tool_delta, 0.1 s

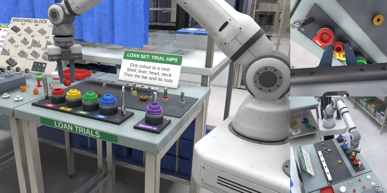R -273 267 964, 0 100 0, 92 -1 38, 26. Camera 359, 1 32 95, 100 -2 0

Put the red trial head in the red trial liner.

R513472505501500500495
